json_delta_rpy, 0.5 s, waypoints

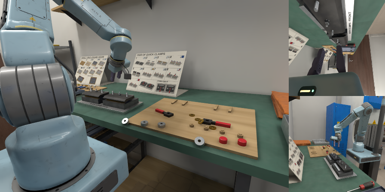R 446 190 158, 18 53 -83, -98 6 -18, 32. Base. Camera -61 -343 267, 79 55 -28, 56 -83 -6

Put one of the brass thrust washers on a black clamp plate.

{"arm": {"position": {"x": 109.6, "y": -74.7, "z": 5.3}, "rotation": {"roll": 5.4, "pitch": -13.0, "yaw": -28.6}}, "base": {"forward": 0.0, "left": 0.2, "turn_left": 0.0}}
